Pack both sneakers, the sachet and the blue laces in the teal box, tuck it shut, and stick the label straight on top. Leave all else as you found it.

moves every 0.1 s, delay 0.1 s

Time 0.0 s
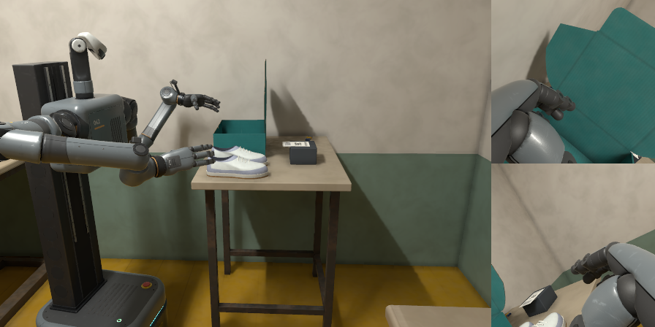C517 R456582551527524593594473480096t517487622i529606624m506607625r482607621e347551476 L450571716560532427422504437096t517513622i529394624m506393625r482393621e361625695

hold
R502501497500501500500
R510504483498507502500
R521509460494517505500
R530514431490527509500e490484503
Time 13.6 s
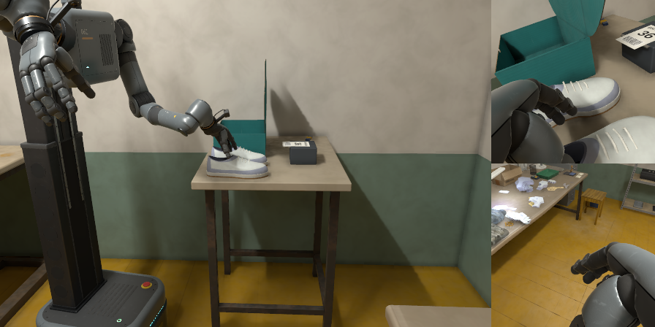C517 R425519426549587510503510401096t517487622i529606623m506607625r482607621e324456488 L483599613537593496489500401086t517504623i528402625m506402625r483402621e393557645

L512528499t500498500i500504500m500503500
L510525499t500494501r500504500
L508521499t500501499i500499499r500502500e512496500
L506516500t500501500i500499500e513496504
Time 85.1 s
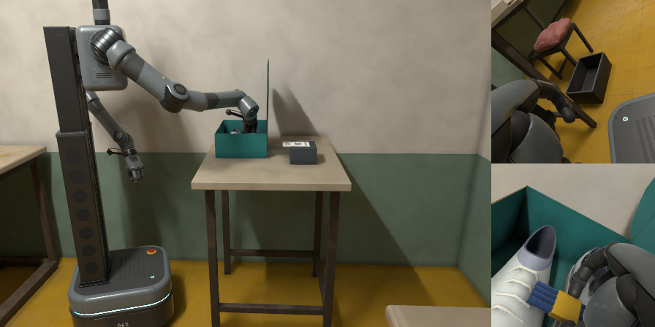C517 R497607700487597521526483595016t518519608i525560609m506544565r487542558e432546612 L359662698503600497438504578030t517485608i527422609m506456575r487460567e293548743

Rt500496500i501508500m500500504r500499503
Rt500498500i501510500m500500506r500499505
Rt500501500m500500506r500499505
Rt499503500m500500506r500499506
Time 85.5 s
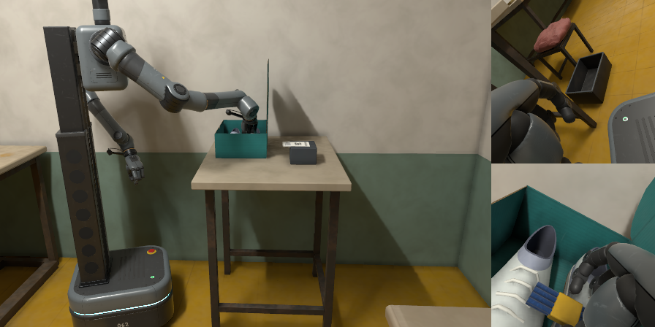C517 R497607700487597521526483595024t518516608i526569609m506544569r487541561e432546612 L359662698503600497438504578030t517485608i527422609m506456575r487460567e293548743

R500495500t499504500
R500486500m500500503
R500476500t500503500
R500467501r500500501
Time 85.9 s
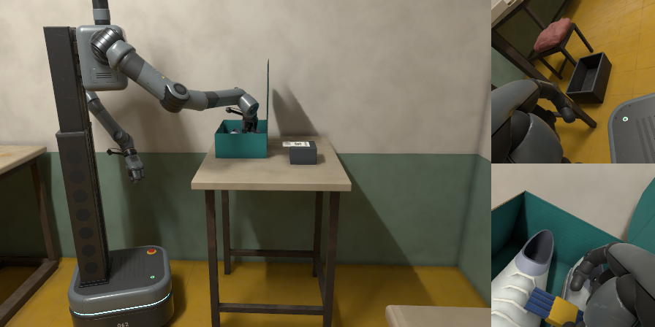C517 R497603700488597521526482595021t517520608i526571609m506544574r487540566e432545610 L359662698503600497438504578030t517485608i527422609m506456575r487460567e293548743

R500467500
R499474501
R499484500
hold
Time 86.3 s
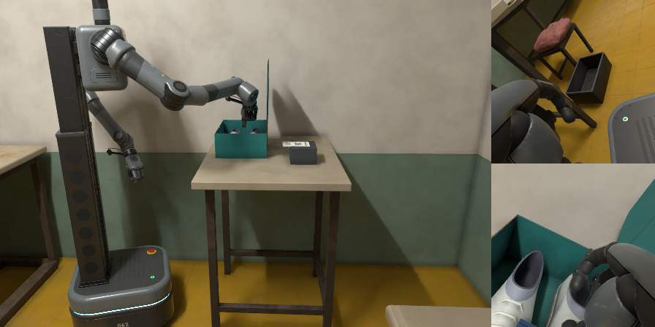C517 R497591700488597521526482595019t517521608i526571609m506544575r487540567e434543607 L359662698503600497438504578030t517485608i527422609m506456575r487460567e293548743

hold
hold
R500500500t500500501i500501502m500500501
Rt500495508i501508510m500501512r500499505
Rt499483514i502521515m500512532r500501523
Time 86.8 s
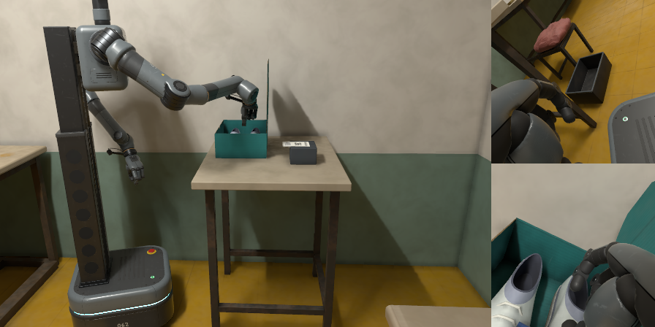C517 R497590700487597521526482595020t517521608i526571610m506544575r487540567e434543606 L359662698503600497438504578030t517485608i527422609m506456575r487460567e293548743

Rt500471513i502528512m500542546r499526549
Rt500473507i502522505m500555538r495561548
Ri501511500m500546517r495561530
Rt500493499i501506499m500528502r496544506
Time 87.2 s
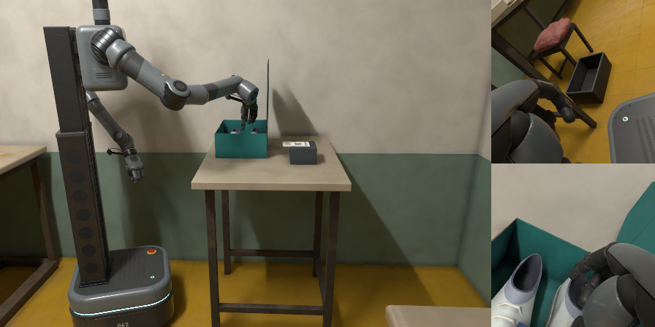C517 R497590700487597521526482595077t517495623i528600625m506578622r486562615e434543606 L359662698503600497438504578030t517485608i527422609m506456575r487460567e293548743

Rt500497499m500513499r499516498
Rr499507498
Rr500503499
Lt500501501i500499502m500500501
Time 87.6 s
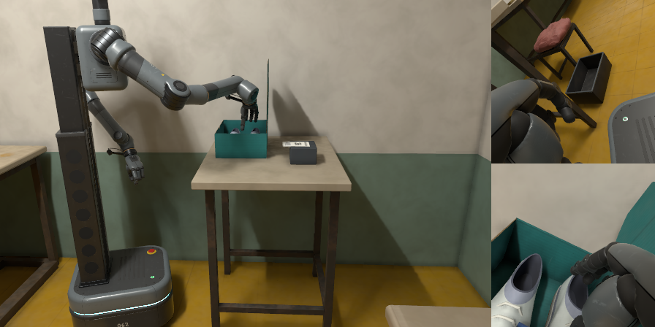C517 R497590700487597521526482595096t517488622i529604624m506606625r482605621e434543606 L359662698503600497438504578030t517485608i527422609m506456575r487460567e293548743

Lt500504507i500493509m500499512r500501505
Lt500513513i501483514m500488532r500497526
Lt500523513i502478512m500458546r498471550
Lt500523507i501483506m500445538r496443548
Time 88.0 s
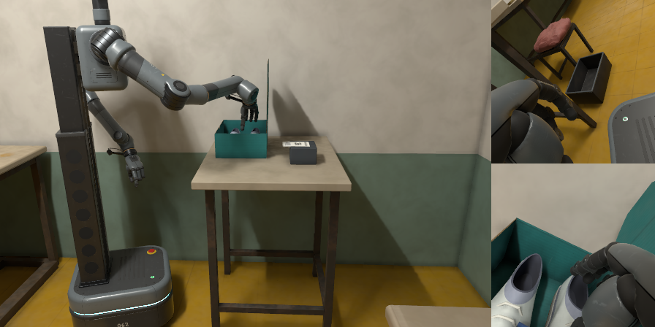C517 R497590700487597521526482595096t516487622i529604624m506607625r482607621e434543606 L359662698503600497438504578046t517493618i528409622m506452597r487461583e293548743

Lm500454517r495442528
Li500496499m500472502r496458505
Lm500487499r498483498
Lr499491498
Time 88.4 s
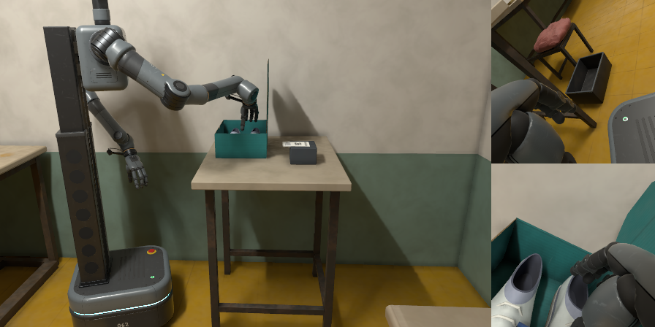C517 R497590700487597521526482595096t517487622i529604624m506607625r482607621e434543606 L359662698503600497438504578096t517512622i529395624m506396625r482397622e293548743

hold
hold
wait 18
R500494501500504499500t500503501i500499500m500497500r500497500 L509493503500498500500t500495502i500505502m500505500r500505500
R500487501501509497500t500504502i500498501 L519485506500496500500
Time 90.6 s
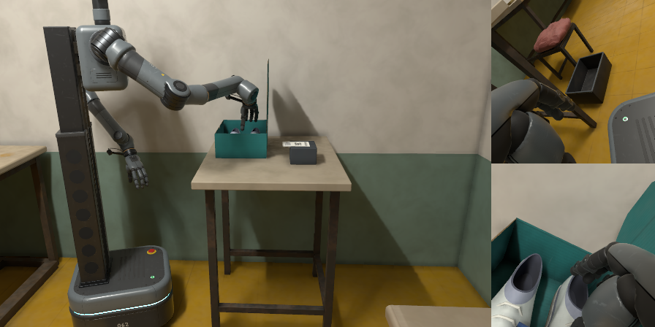C517 R497590700487597521526482595096t517487622i529604624m506607625r482607621e434543606 L359662698503600497438504578096t517513622i529394624m506393625r482393621e293548743

R499480501502513495500m500496499r500496500 L530478509501494499500t500496501
R498475502502515494500t500505501i500499500m500498500r500497500e493505482 L537472512501492499500t500497501i500502501m500501500r500502500
R498474502503516493500t500502501m500501500r500496500e492506485 L541468514501491499500t499500500m500501500
R498474503504515493500t500508502i500496501m500498500r500495500 L543468514501490499500t500499500i500501500m500502500r500501500
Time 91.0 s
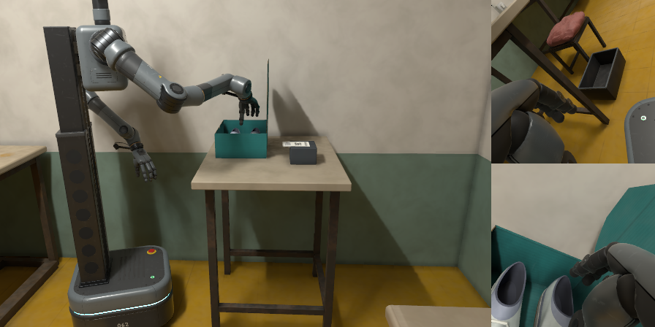C517 R497582701498597524541479589094t517491623i529601625m506603624r482602621e432545600 L371653701504600498431504573093t517508623i529399625m506398625r482398621e291548739

R499473503505516493500t500500501i500499500r500498500 L544467514501490499500t500495501m500501500r500501500
R499472502505516493500t500502500i500497500m500495500r501494500 L543467514501490499500t500498500i500498499m500502500r500502500e506511479
R500470502504517493500i500498499m500495500 L544467514501489498500t500497501m500501500e510514477
R501467501504517494500t500502499i500498499m500495500r501494500 L543467514501489498500t500492501i500499500m500503500r500503500e513515479
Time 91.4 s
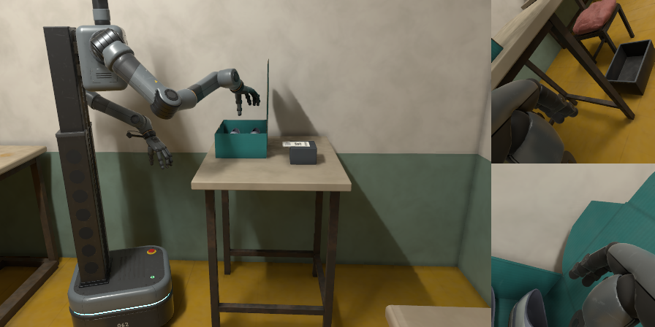C517 R497570702514595529557469576087t517496624i528598625m506601624r483598621e426550598 L390639707505600500421504562086t517504624i528404626m506399625r483400621e293551731

R502463501504517495500t500503499i500497499m500495500r500496500 L543466514501489498500t500500499i500499499e517517481
R503461501503518495500t500506500i500495500m500495500r500495500 L543466514501489498500t500500499i500499498m500503500r500503500e521518482
R503459502502517496500t500505500i499494500m500495500 L543466514501490498500e525518484
R504457502502517498500t500506500i499494500m500495500r500495500 L542466514501490498500t500500499i500498498m500503500r500502500e528518493
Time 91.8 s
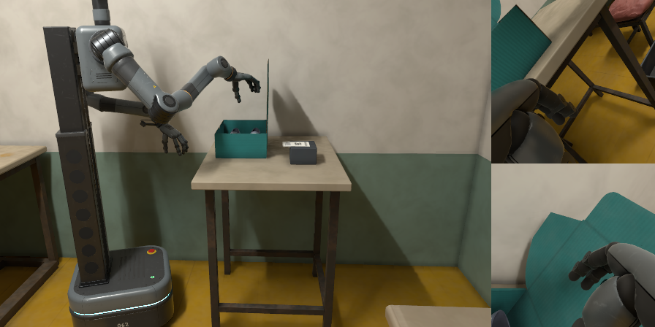C517 R499554702529591528572460557078t517499623i528594624m506594624r483591621e423554604 L409624713508600502412506548082t517502624i528404627m506402625r483403621e300558723

R506456501501517499500t500505500i499495500m500495500r500496500 L542466514501490498500t500499500i500501499m500502500e530517507
R507456500500516500500t500505500i499494500m500495500r500495500 L542465514501490498500t500494501i500502501m500502500r500503500e532517516
R508457500499515501500t500505500i499495500m500495500r500496500 L541465514501490498500t500498500i500502500m500502500e535515522
R509459499499515501500t500504500i499495500m500495500r500495500 L541465514501490498500t500496500i500502500m500501500r500503500e538514517
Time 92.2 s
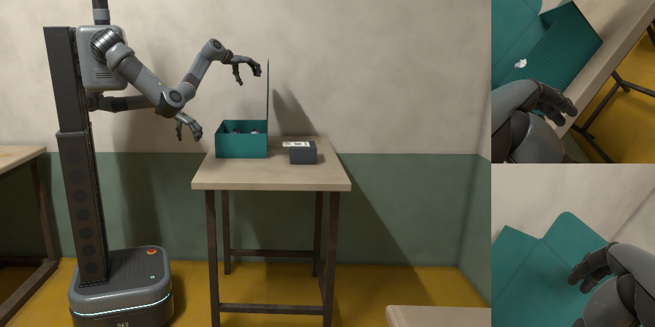C517 R501535702537590522583458536065t517506624i527587625m506588624r484586621e428550614 L427609719510599505406508534080t517501624i528404625m506405625r483405621e313566724

R511461498499514502500t500504500i500495500m500495500r500496500 L540464515501491498500t500488501i500507501m500503500e541512517
R513464497498513502500t500504500i500495500m500495500r500495500 L540464514500492498500t500499500i500502500m500503500r500503500e543509520
R515468497498511502500t500504500i500495500m500495500r500496500 L540463515500493498500t500498500m500501500
R516473497498510503500t500504500i500495500m500495500r500495500 L540462515500493498500t500495500i500503500m500502500r500503500
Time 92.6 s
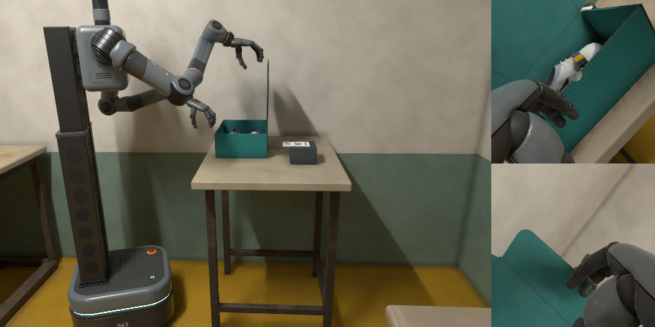C517 R507517701538592511591461517053t517511624i527579625m506581624r484580621e438537627 L447592725512599507402510520069t517493624i528409625m506408625r483408621e336572733

R518479495498510503500t500504500i500496500m500495500r500496500 L539462515500494498500t500501500i500501500m500503500
R519483493499509503500t500504500i500495500m500495500r500495500 L538462515501495498500t500498500i500501500m500502500r500503500e549496516
R519489493499508503500t500504500i500496500m500495500r500496500 L537461515501495498500t500489499i500506500m500505500e549492517
R519494494498507502500t500507500i500495500m500495500r500495500 L537461516500496499500t500500499i500502499r500503500
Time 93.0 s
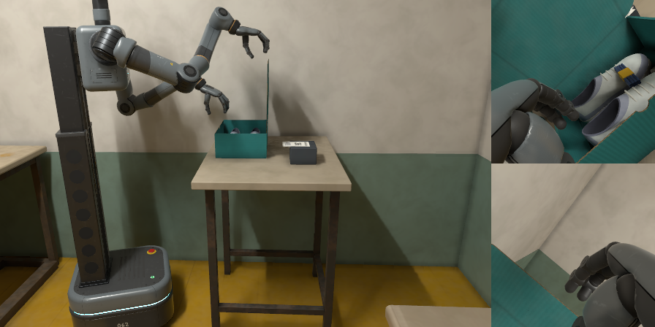C517 R513509698534594505594466506044t517515624i526575625m506576624r485575621e441529632 L462578731513599508401512512066t517493624i527410625m506410625r484411621e353571736

R518498495498506502500t500504500i500496500m500495500r500496500 L537461515500497499500i500502500
R516502494499506502500t500504500i500496500m500495500r500496500 L538461515500497499500t500501500m500502500r500503500
R514508494500506502500t500504500 L538461516500497499500t500501500i500503500m500502500
R512511495499506501500t500504500 L537461516t500498500i500502500m500503500r500503500
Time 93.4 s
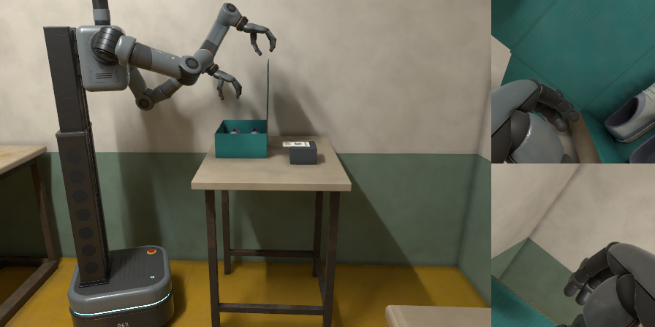C517 R521508695531595500595469497033t517520624i526569625m506570624r485570621e443523635 L479561738514599509401513506061t517491624i527413625m506414625r484414621e374565741

R507508498t500502500i500499500 L538461517500498500500t500499500i500503500m500503500r500503500
Rt500508498i500495499m500498499 L538463517t500496500i500504500m500505500r500505500
Rt500502500i500499500m500499500 L539464517500498500500
Rt500507499i500497500m500498500 L539467517501498500500t500496500i500504500m500505500r500505500
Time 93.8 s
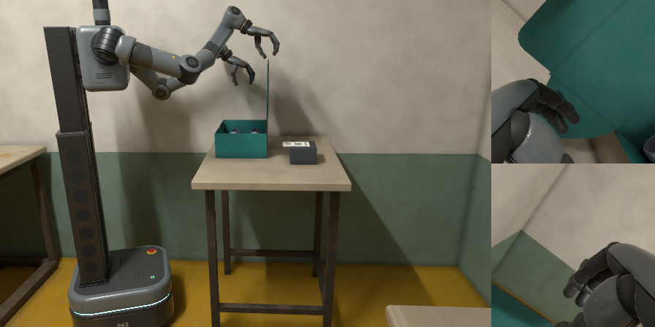C517 R524512694530595497595470492023t517527623i525566624m506567624r485568621e443523635 L497543745513599509401513503053t517488624i527417625m506419625r484419621e398548744

Rt499498501i500503501m500501501 L538474516501498501500t500496500i500505500m500504500r500504500
Ri500502500 L536480515500497502500m500505500r500505500
L532488514501496502500t500496500i500505500m500504500r500504500
L528496511501496502500t500496500i499506500m500505500r500505500
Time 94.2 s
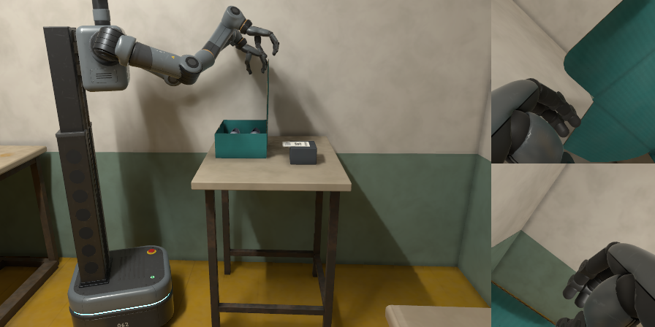C517 R524511694530595497595470493024t517527623i525567625m506567625r485568621e443523635 L512533751510599509400510500045t517484624i526422625m506423625r485423621e408535745

L525503509501495502500t500496500i499506500m500504500r500504500
L521508507501495502500t500496500i500505500m500504500r500504500
L515514505501494501500t500499500i500502500m500501500
L510517504502494501500t500494499i500505499m500502499
